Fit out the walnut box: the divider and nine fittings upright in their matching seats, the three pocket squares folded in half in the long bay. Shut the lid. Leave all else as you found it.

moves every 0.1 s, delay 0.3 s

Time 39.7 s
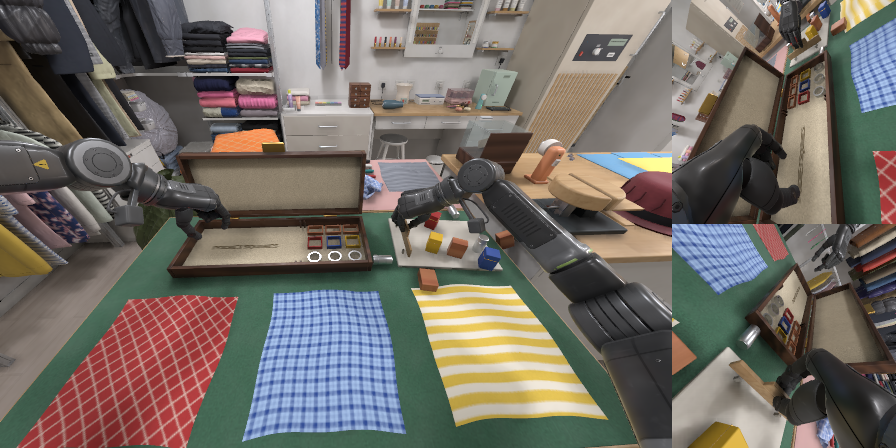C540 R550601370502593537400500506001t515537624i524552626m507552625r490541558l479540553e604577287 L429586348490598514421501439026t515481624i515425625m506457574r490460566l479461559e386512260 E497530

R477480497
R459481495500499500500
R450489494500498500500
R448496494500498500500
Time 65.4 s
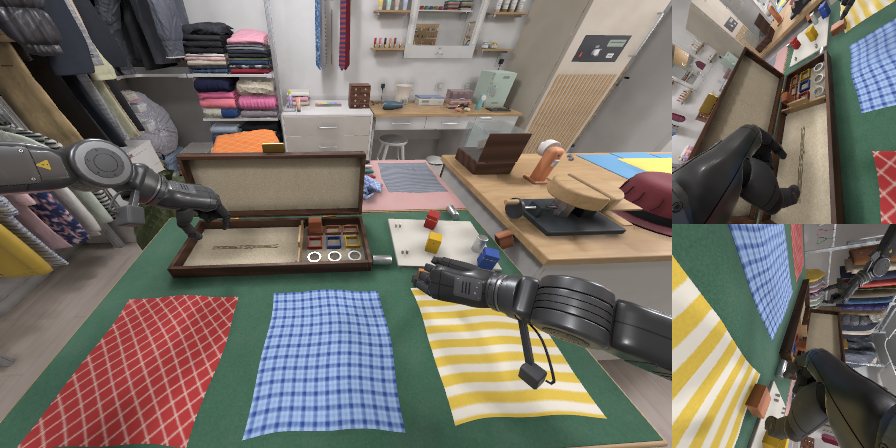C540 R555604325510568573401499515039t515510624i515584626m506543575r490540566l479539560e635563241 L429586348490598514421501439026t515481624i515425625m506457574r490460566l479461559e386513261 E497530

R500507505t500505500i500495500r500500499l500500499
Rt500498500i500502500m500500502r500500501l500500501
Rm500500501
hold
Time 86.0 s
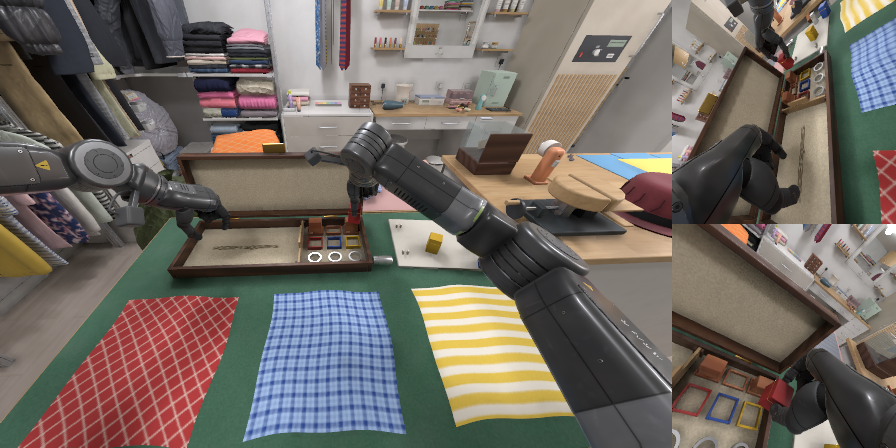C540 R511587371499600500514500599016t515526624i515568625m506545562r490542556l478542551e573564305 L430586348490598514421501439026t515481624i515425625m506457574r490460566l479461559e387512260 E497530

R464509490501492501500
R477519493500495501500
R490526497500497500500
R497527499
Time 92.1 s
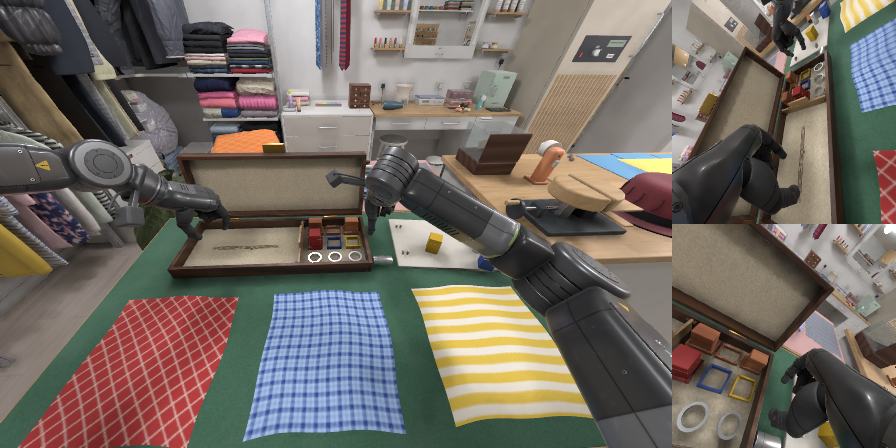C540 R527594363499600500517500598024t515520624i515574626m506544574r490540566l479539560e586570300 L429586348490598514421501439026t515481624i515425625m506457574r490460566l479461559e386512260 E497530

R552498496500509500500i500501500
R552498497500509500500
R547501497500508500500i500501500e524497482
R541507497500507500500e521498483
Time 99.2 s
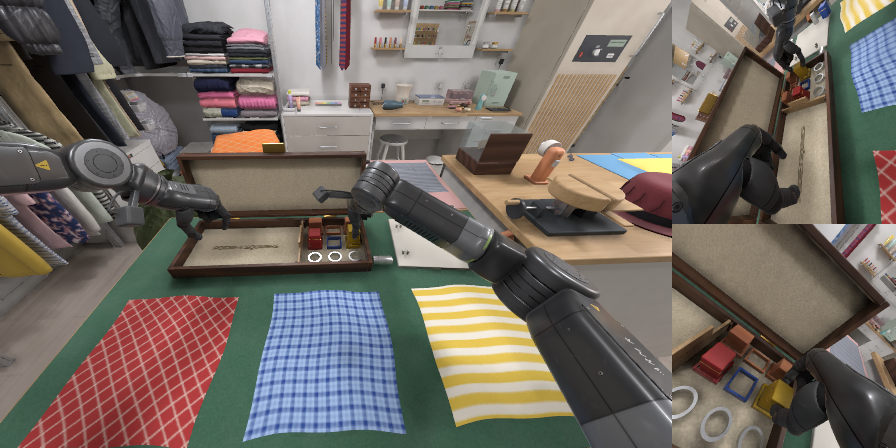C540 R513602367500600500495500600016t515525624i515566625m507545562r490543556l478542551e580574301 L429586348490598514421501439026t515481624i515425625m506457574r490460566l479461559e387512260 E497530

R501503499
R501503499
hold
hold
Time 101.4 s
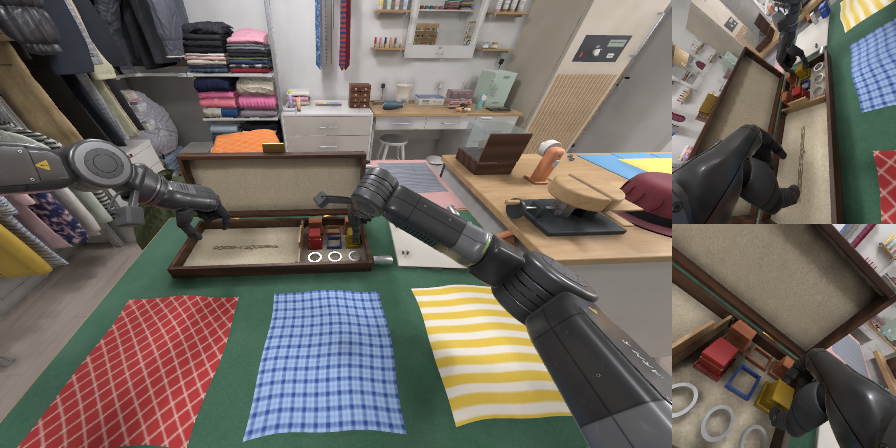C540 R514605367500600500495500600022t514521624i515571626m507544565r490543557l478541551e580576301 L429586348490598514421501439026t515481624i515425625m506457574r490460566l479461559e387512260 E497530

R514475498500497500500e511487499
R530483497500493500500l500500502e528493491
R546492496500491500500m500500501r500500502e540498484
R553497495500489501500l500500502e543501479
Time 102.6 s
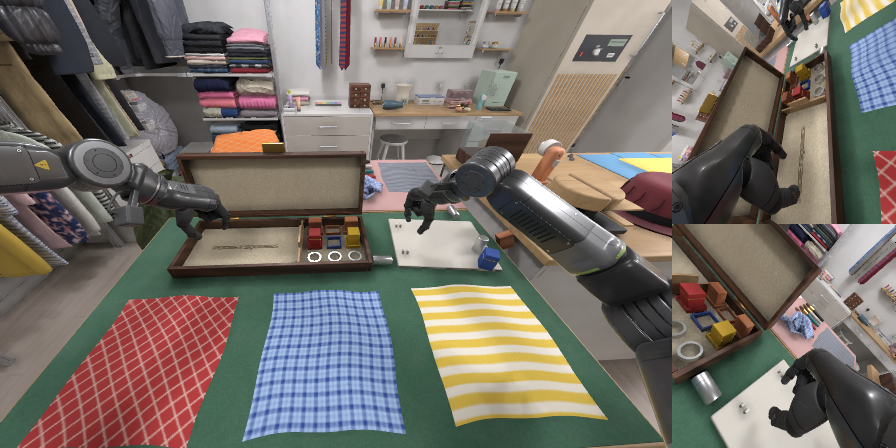C540 R556594364500600500464500593022t515521624i515573626m506543574r490540566l479540559e610571284 L429586348490598514421501439026t515481624i515425625m506457574r490460566l479461559e386512260 E497530

R554498495500488500500t500499500
R554498495500489499500
R550501495500489499500e508494490
R543506496500490500500
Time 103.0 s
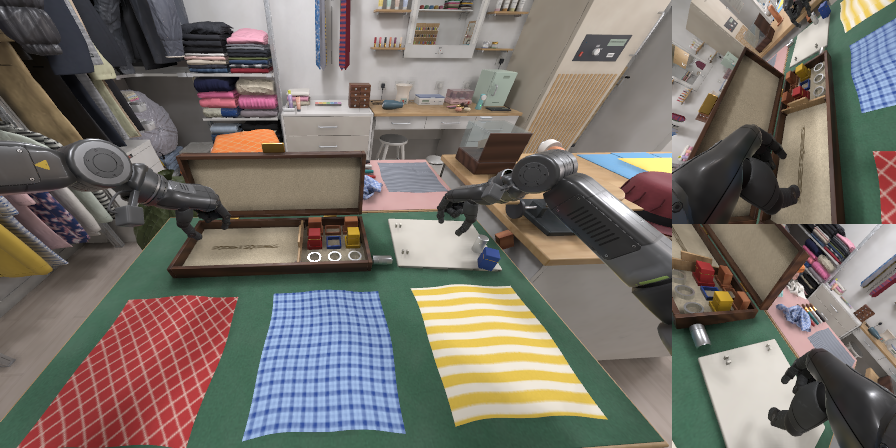C540 R578594362499600500449499586024t515520625i515574626m506543574r490540566l479539560e619570274 L429586348490598514421501439026t515481624i515425625m506457574r490460566l479461559e386513260 E497530

R530513497500493500500
R514521498
R503522499
R500517499
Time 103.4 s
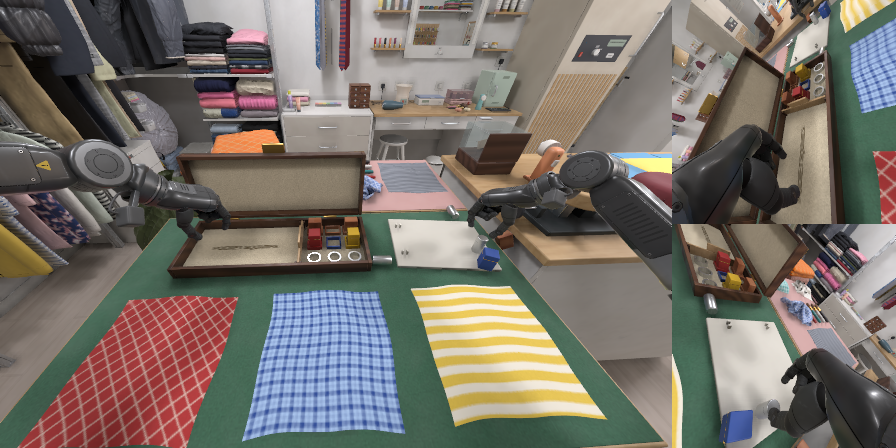C540 R598596360499600500437499577024t515520624i515574626m506543574r490540566l479539560e623568270 L429586348490598514421501439026t515481624i515425625m506457574r490460566l479461559e386513261 E497530

R499510499
hold
hold
hold
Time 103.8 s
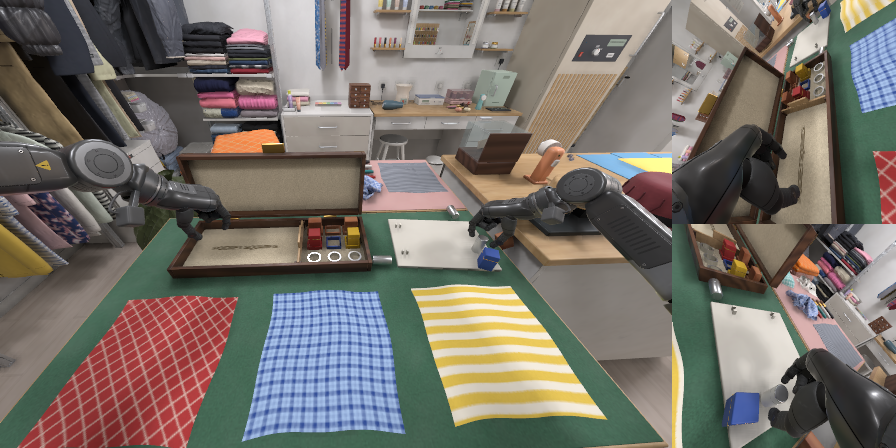C540 R600604360499600500435500576024t515520624i515574626m506543574r490540566l479539560e623571268 L429586348490598514421500439026t515481624i515425625m506457574r490460566l479461559e386513261 E497530

hold
hold
R498498499
R498497499
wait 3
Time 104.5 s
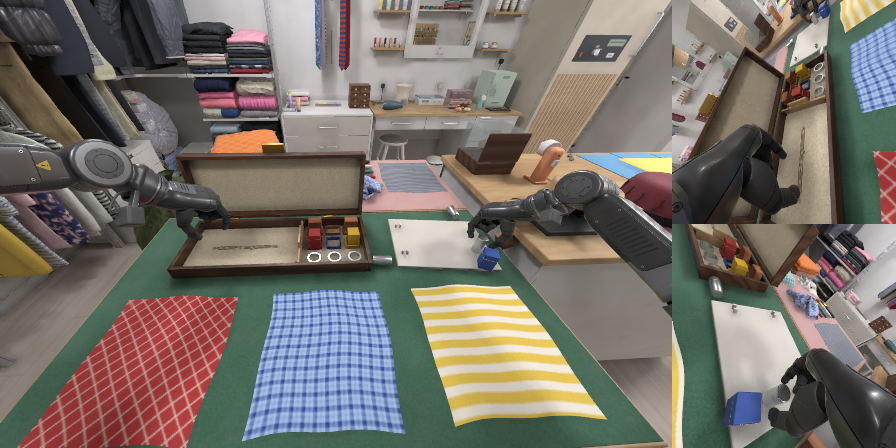C540 R600605360500600500436500576024t515520624i515574626m506543574r490540566l479539560e623572268 L429586348490598514421500439026t515481624i515425625m506457574r490460566l479461559e386513261 E497530

Rt500505500i500494500
hold
Ri500493499
Rt500504500i500493499
Rt500504500i500494500
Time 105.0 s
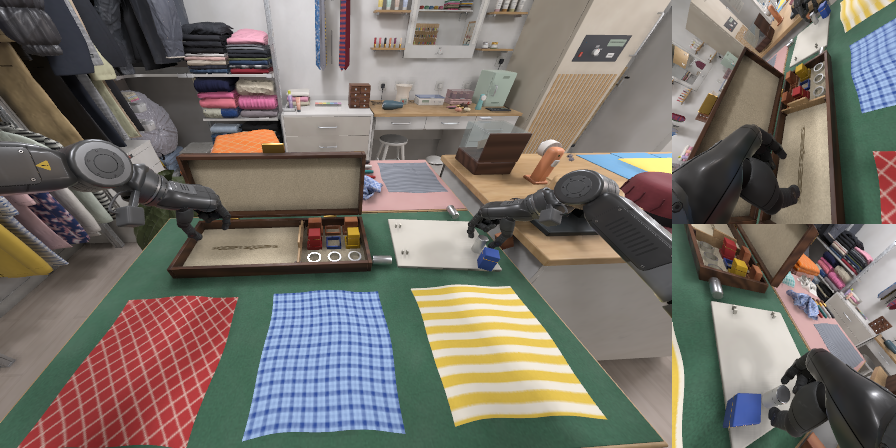C540 R600604360500600500436500576020t515522624i515571626m506543574r490540566l479539560e623572268 L429586348490598514421500439026t515481624i515425625m506457574r490460566l479461559e386513261 E497530

hold
Rt500501500i500499500
Rt500506499i501493498m500500499r500500498l500500499
Rt501512497i502488496m500500497r500500497l500500497
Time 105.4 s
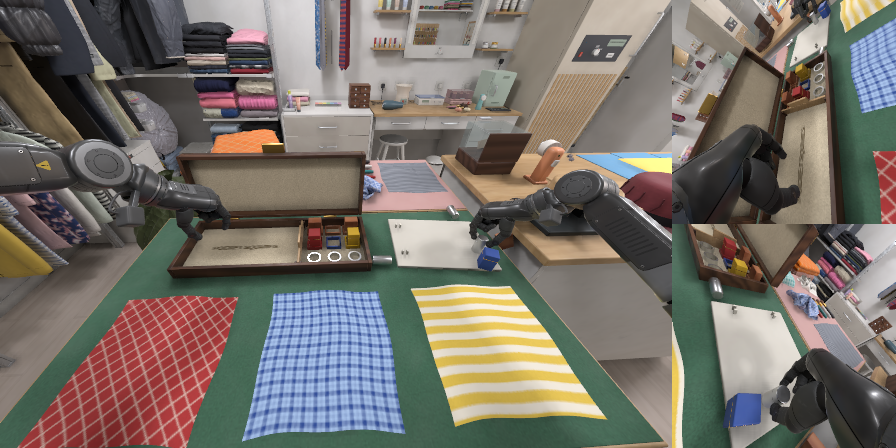C540 R600604360500600500436500576013t515526625i515565626m506543574r490540566l479539560e623572268 L429586348490598514421500439026t515481624i515425625m506457574r490460566l479461559e386513261 E497530

Rt501514496i502487496l501500497
Rt501516496i502486496m500500497r500500497
Rt501515496m500500497r500500497l501501497
Rm500500497
Rm500500497r500500497l500500498
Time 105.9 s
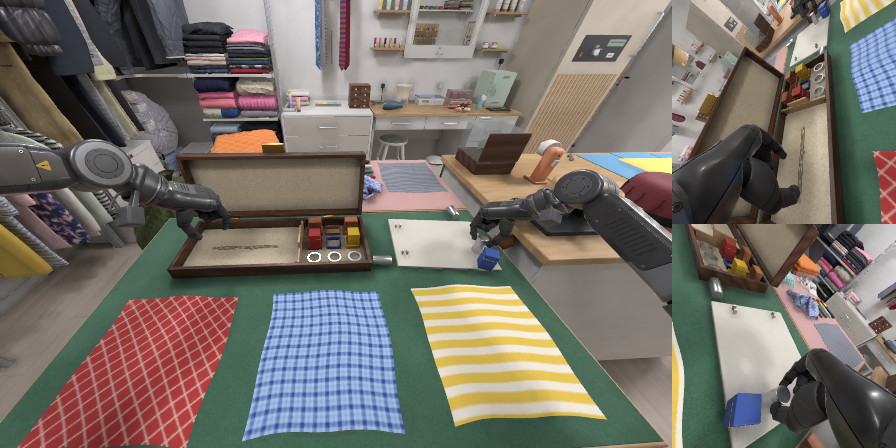C540 R600604360500600500436500576011t515527624i515563625m506544572r490540564l479539557e623572268 L429586348490598514421500439026t515481624i515425625m506457574r490460566l479461559e386513261 E497530

Rm500500497r500500497l500500498
hold
R500493499m500500497r500501498l500501498
R500487499
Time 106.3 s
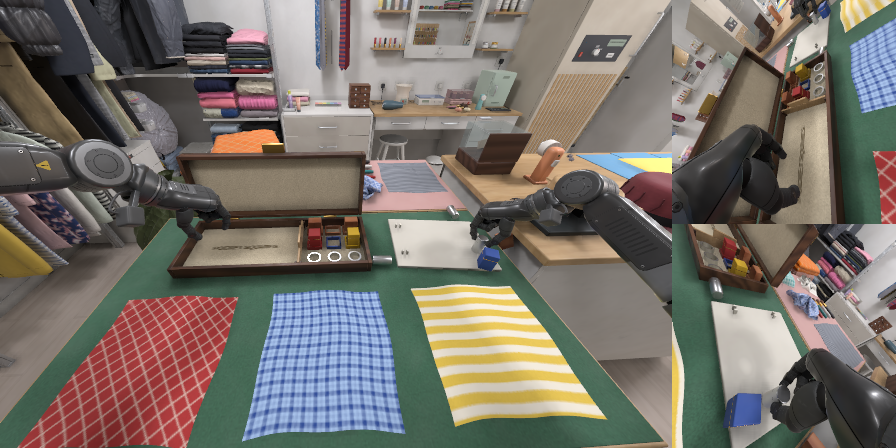C540 R600604360500600500436500576011t515528624i515563625m506544568r490540560l479540554e623572268 L429586348490598514421500439026t515481624i515425625m506457574r490460566l479461559e386513261 E497530

R499478499
R498471499m500501498r499501499l500501499
R494465499
R488465498
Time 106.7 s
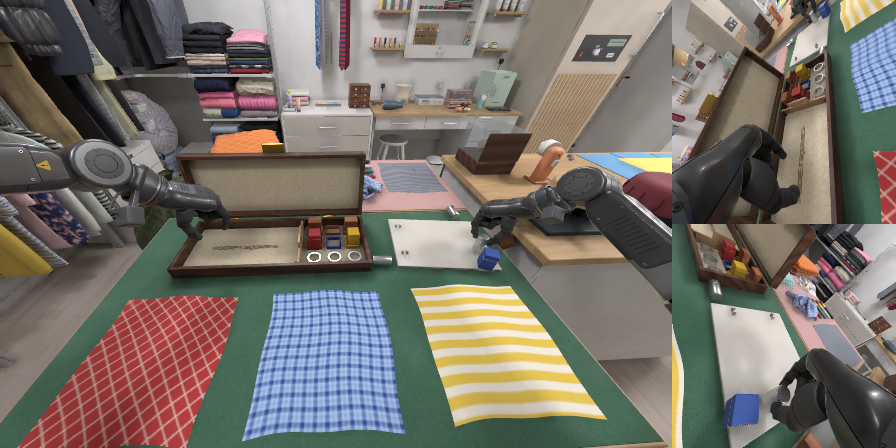C540 R600601360500600500436500576011t515528624i515563625m506544565r491541558l479540552e623570269 L429586348490598514421500439026t515481624i515425625m506457574r490460566l479461559e386513261 E497530

R473476497r500501499
R459489496500501500500e497497506
R451497495
R449498495500501500500
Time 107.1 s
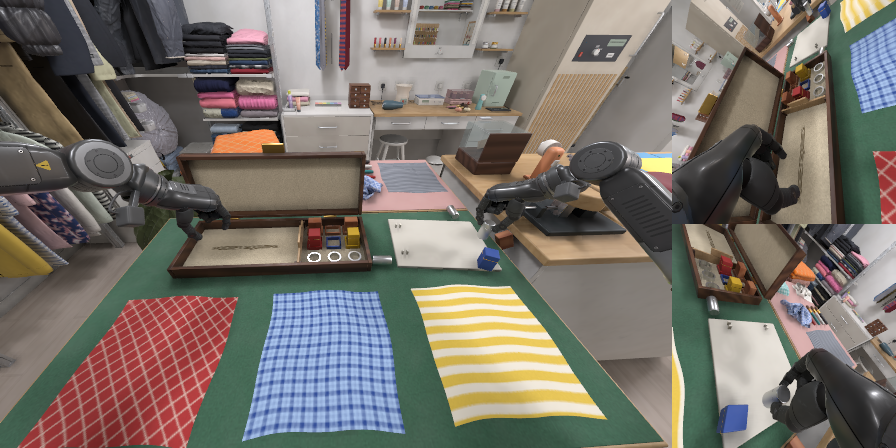C540 R597589360499600500436500576011t515528624i515563625m506545563r490542557l478541551e622567271 L429586348490598514421500439026t515481624i515425625m506457574r490460566l479461559e386513261 E497530

R448498495500501500500
R448498495
R448498495500501501500
R449499495500502501500
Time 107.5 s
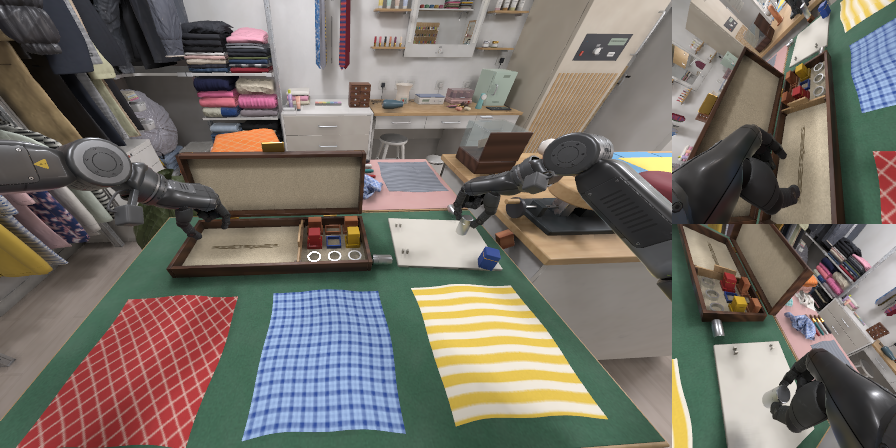C540 R579586358500600500436500577011t515528624i515563625m506545563r490542556l478541551e620566274 L429586348490598514421500439026t515481624i515425625m506457574r490460566l479461559e386512260 E497530

R450499495
R450498495e480499519
R450498495500501500500
R449498495
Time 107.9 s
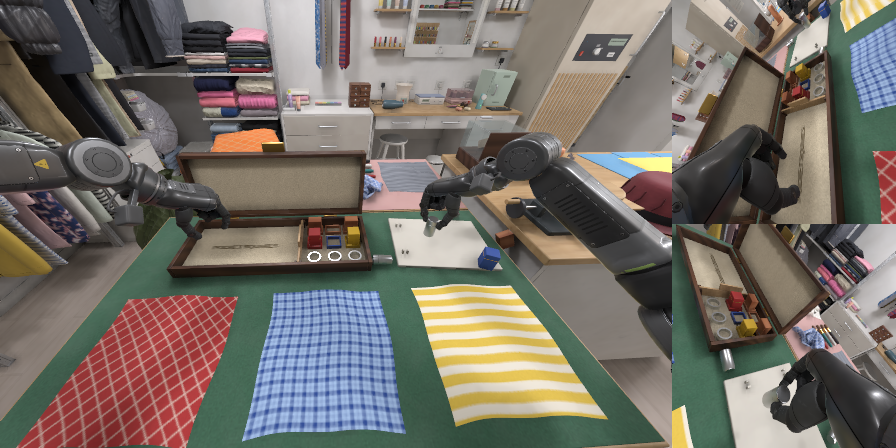C540 R557586357499600500438500579011t515528624i515563625m506545563r490542556l478541551e615568280 L429586348490598514421500439026t515481624i515425625m506457574r490460566l479461559e386512260 E497530

R448500494501501500500
R450499495501501500500
R450498495
R450498495500502500500
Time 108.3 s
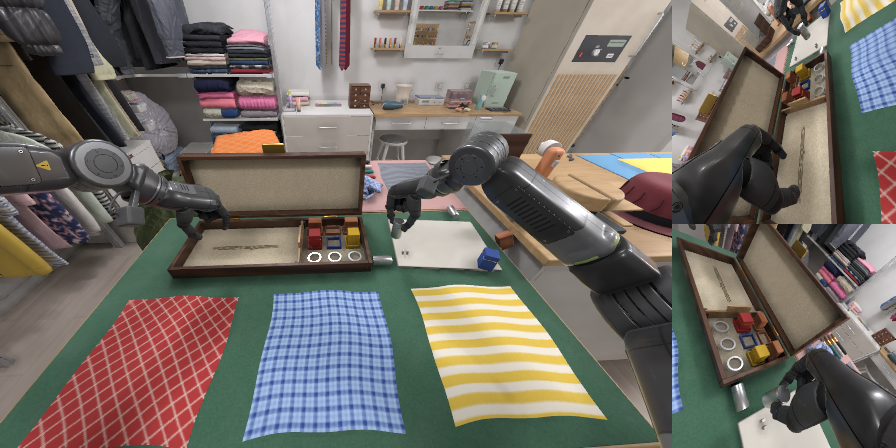C540 R536587356499600500439500579011t515528624i515563625m506545563r490542556l478541551e605568289 L429586348490598514421501439026t515481624i515425625m506457574r490460566l479461559e386513261 E497530

R450499495e465495518
R450499495
R451498495500501501500
R452501495
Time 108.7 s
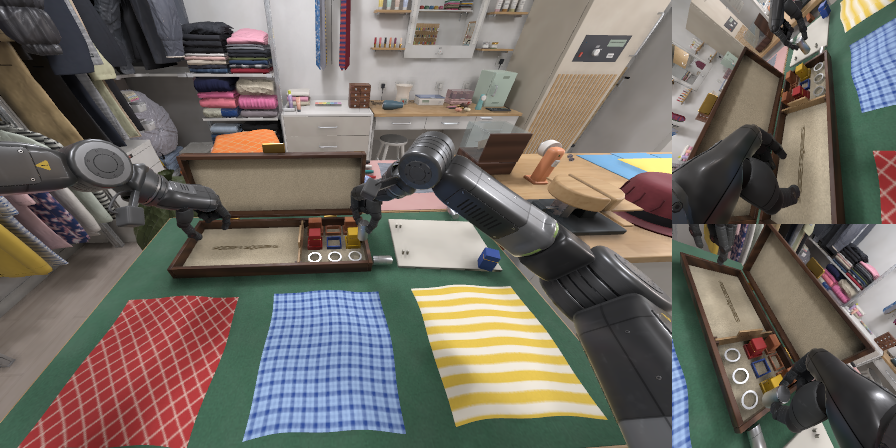C540 R515587354500600500441500580011t515528624i515563625m506545563r490542556l478541551e592568297 L429586348490598514421500439026t515481624i515425625m506457574r490460566l479461559e386512260 E497530

R462509496501501500500
R475520496
R489526498
R498526499
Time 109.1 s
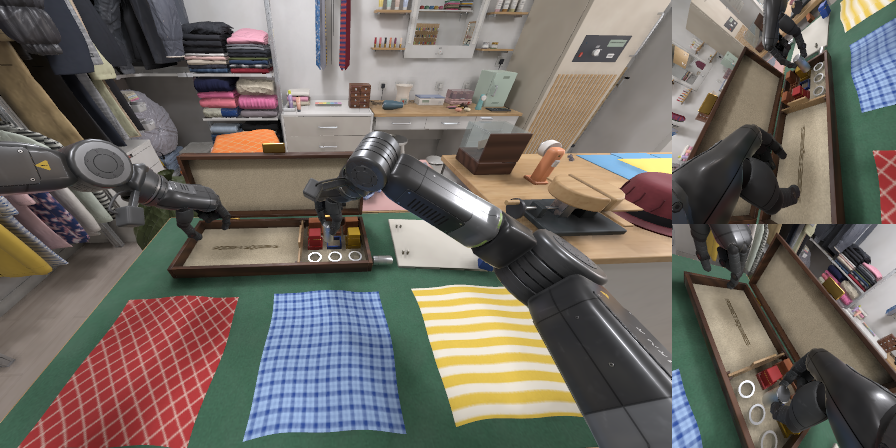C540 R494587353499600500442500581011t515528624i515563625m506545563r490542556l478541551e576567304 L429586348490598514421501439026t515481624i515425625m506457574r490460566l479461559e387512260 E497530

R502520499500500501500
R502513498
R501505499
hold
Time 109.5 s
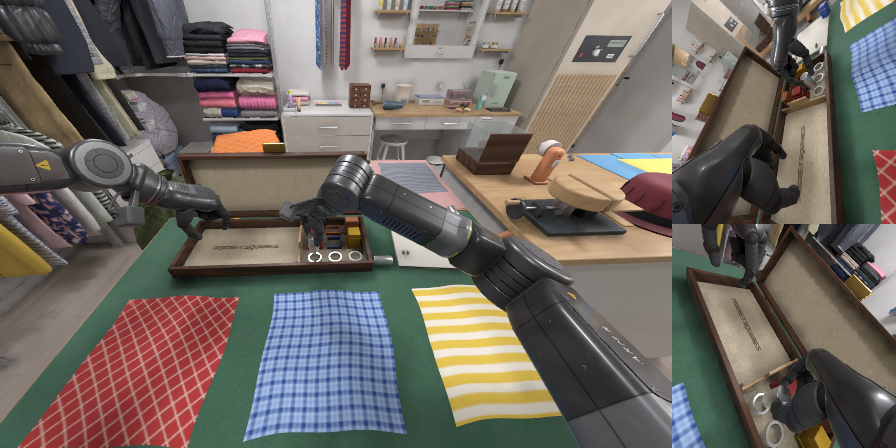C540 R487597352500600500442500582011t515528624i515563625m506545563r490542556l478541551e572572304 L430586348490598514421501439026t515481624i515425625m506457574r490460566l479461559e387512260 E497530

R501499499
hold
R501499499
hold
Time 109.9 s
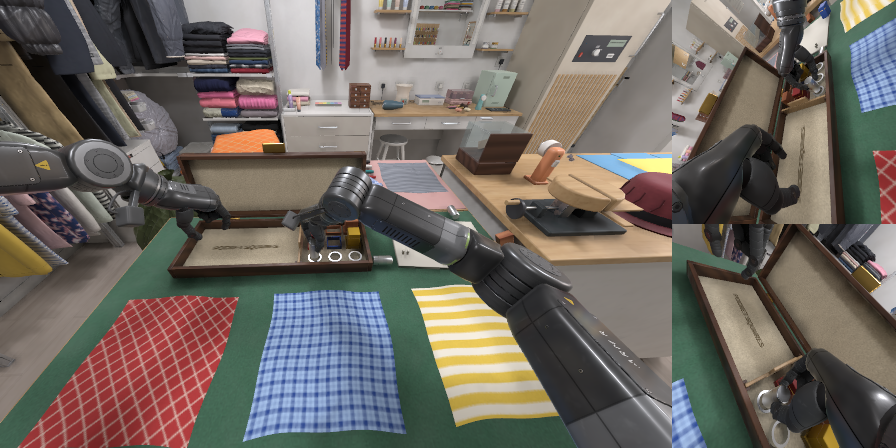C540 R487600352499600500442499582011t515528624i515563625m506545563r490542556l478541551e572574303 L430586348490598514421501439026t515481624i515425625m506457574r490460566l479461559e387512260 E497530

hold
R502499499
hold
hold
Rt500514496i502485495r500501499
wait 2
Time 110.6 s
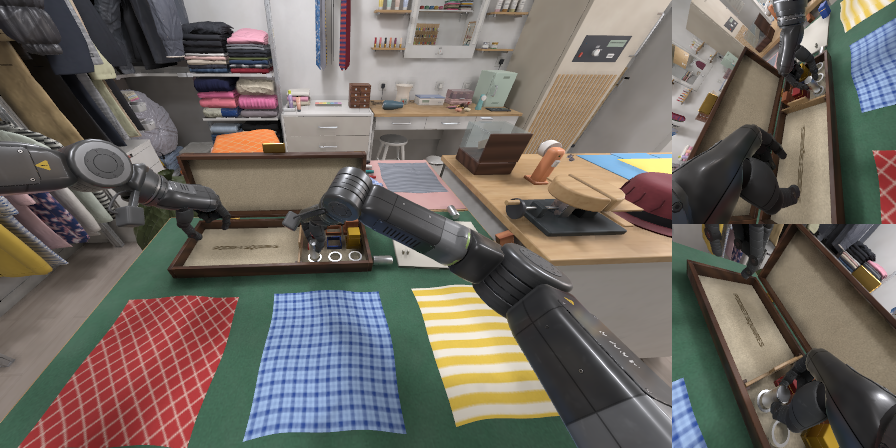C540 R487601352499600500442499582011t515528624i515563625m506545563r490542556l478541551e573574303 L430586348490598514421501439026t515481624i515425625m506457574r490460566l479461559e387512260 E497530

R501499499
R501500498
R501501498
R501503499
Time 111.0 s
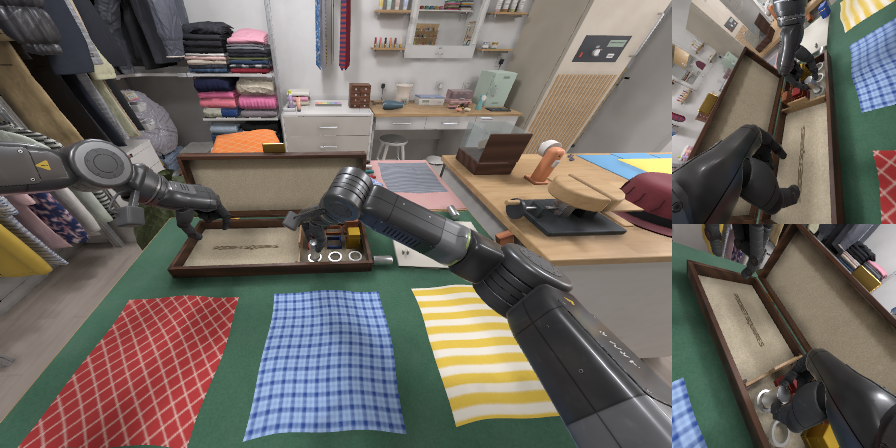C540 R487601352499600500442499582011t515528624i515563625m506545563r490543556l478541551e573574303 L430586348490598514421501439026t515481624i515425625m506457574r490460566l479461559e387512260 E497530

R501503499
R501503499
R501503499
R501503499
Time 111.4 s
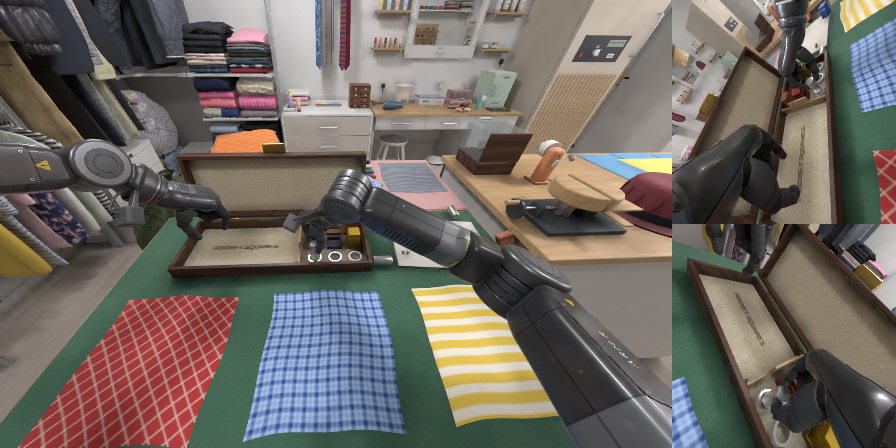C540 R487602352499600500442499582011t515528624i515563625m506545563r490543556l478541551e573575303 L430586348490598514421501439026t515481624i515425625m506457574r490460566l479461559e387512260 E497530

R501503499e501499500
R500503499
R500502499
R501501499
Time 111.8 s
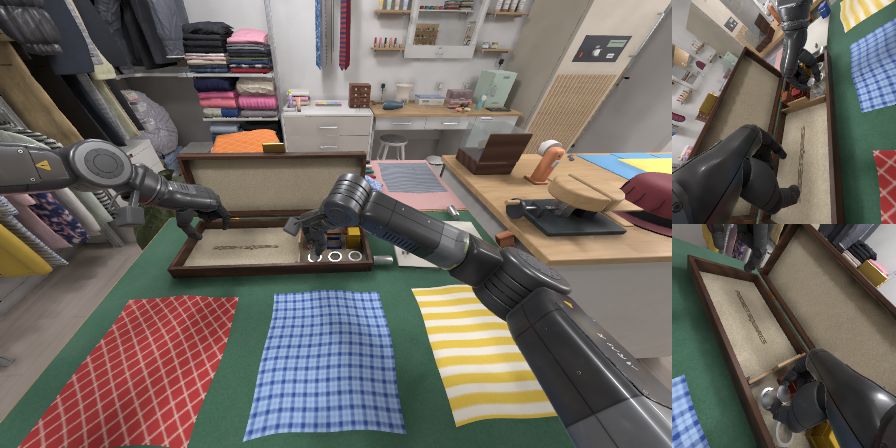C540 R487604352499600500442500582011t515528624i515563625m506545563r490543556l478541551e573576303 L430586348490598514421501439026t515481624i515425625m506457574r490460566l479461559e387512260 E497530

hold
hold
hold
R501498499t501507499i501492498
Rt501500500i500499500
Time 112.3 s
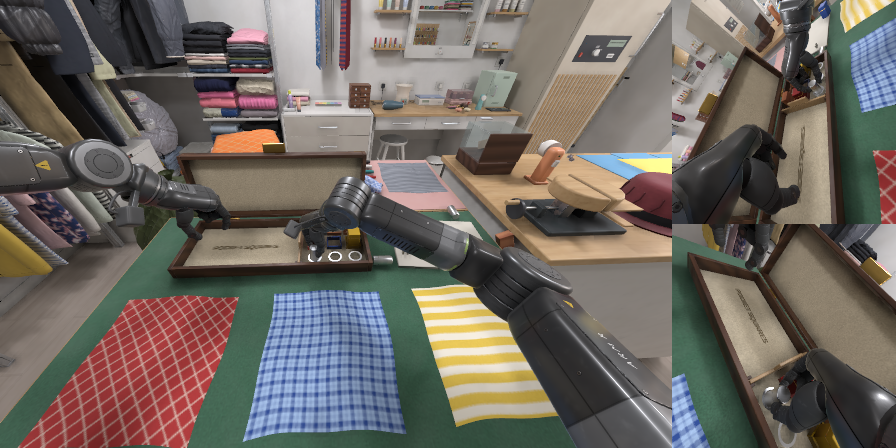C540 R487605352499600500442499582011t515528624i515563625m506545563r490543556l478541551e573576303 L430586348490598514421501439026t515481624i515425625m506457574r490460566l479461559e387512260 E497530

Rt500499500i500501500
Rt500499500i500502500
Rt499499500i500502500
Rt500498500i500503500
Rt500497500i500503500
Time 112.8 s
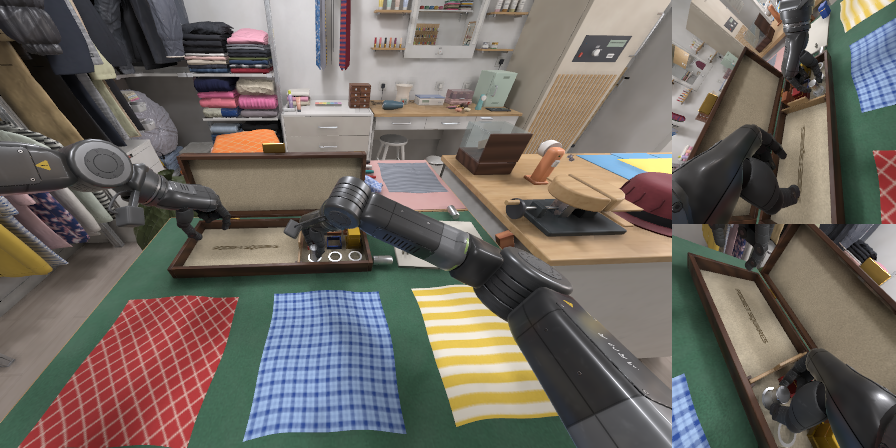C540 R487605352499600500442499582014t516526625i515564626m506545563r490543556l478541551e573576303 L430586348490598514421501439026t515481624i515425625m506457574r490460566l479461559e387512260 E497530

Ri500504500m500500502r500499501l500499501
Rt500499500m500499505r500499502l501498503
R501496499m500500506r500498506l500498505
R501490499m500500506r500499504
